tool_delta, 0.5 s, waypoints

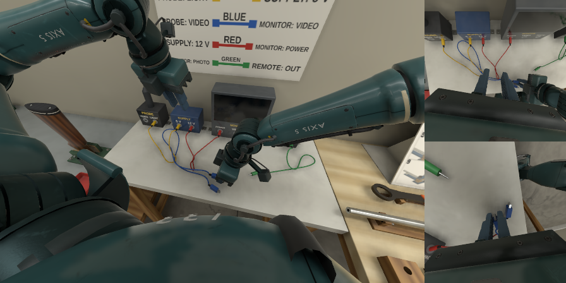R 29 411 237, -24 97 9, -35 0 -94, 11. L -90 203 340, 16 94 32, 89 1 -46, 27. Base. Head 26 46. Camera 1297, 0 72 70, 100 0 0

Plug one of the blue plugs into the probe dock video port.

R492484435513492439490 B500500500
